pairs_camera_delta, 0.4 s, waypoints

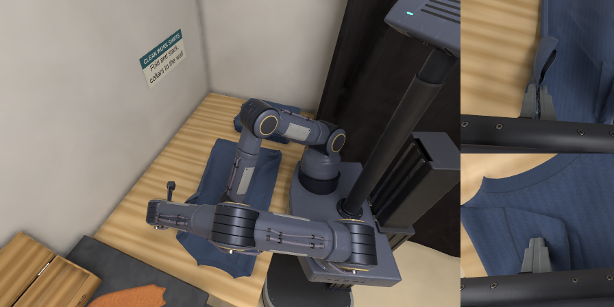R 12 351 976, 2 82 57, -82 -31 48, 0. L -187 221 963, 14 19 97, 98 11 -16, 3. Base. Camera 980, -5 -67 -74

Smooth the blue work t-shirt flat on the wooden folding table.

R: position x=-21 y=-10 z=+9 rotation rx=-0.3 ry=-1.3 rz=+1.5 | L: position x=-11 y=-3 z=+0 rotation rx=-0.2 ry=+2.0 rz=-0.5 grip=-3 | base forward=+0 left=+0 turn_left=+0.0
